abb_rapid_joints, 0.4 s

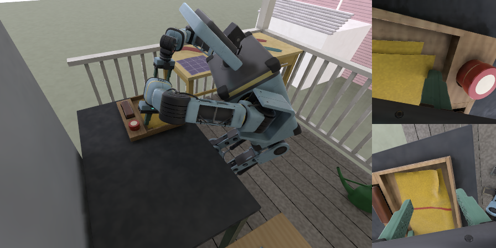R joints 141 58 -90 123 -85 86 -46, 472 -229 138, 24 10 -97, -89 -37 -26, 70. L joints 141 10 -112 95 -94 75 17, 554 29 28, 32 13 -94, 87 35 34, 0. Torso joints 299. Base. Camera 406 784 706, -6 -73 -68, -100 7 1
T_ROB_R: MoveAbsJ [141.0,57.8,-89.6,123.5,-84.6,86.3,-45.9], vmax, fine, tool0;
T_ROB_R: g_MoveTo 70.4;
T_ROB_L: MoveAbsJ [140.8,10.2,-112.0,95.1,-94.5,75.2,16.9], vmax, fine, tool0;
T_ROB_L: g_MoveTo 0.0;
Set_torso [298.5];
Set_base [0.0,0.0,0.0];

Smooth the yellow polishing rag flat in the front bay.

T_ROB_R: MoveAbsJ [140.9,57.7,-89.6,123.4,-84.6,86.2,-46.0], vmax, fine, tool0;
T_ROB_L: MoveAbsJ [140.4,10.1,-112.2,94.9,-94.9,75.0,16.9], vmax, fine, tool0;
Set_base [0.0,0.1,0.0];
